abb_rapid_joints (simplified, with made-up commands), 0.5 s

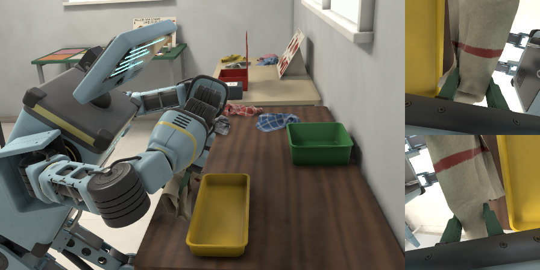R joints 136 43 -82 113 126 -106 -9, 388 -177 132, -38 1 -92, 92 -6 -38, 35. L joints 135 5 -81 89 121 -101 -5, 394 -46 130, -38 0 -93, -92 7 37, 42. Torso joints 272. Base. Camera 607 -1151 645, -13 93 -35, 99 11 -6
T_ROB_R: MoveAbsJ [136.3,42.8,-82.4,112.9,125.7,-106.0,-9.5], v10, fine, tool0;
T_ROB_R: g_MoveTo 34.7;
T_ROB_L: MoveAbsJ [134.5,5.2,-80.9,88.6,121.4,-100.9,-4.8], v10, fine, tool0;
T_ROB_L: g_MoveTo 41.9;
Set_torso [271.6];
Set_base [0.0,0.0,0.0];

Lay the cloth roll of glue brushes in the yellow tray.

T_ROB_R: MoveAbsJ [135.7,43.4,-82.6,114.3,125.7,-105.7,-8.8], v20, fine, tool0;
T_ROB_R: g_MoveTo 27.5;
T_ROB_L: MoveAbsJ [133.8,5.0,-81.2,89.6,121.4,-100.2,-3.9], v20, fine, tool0;
T_ROB_L: g_MoveTo 33.8;
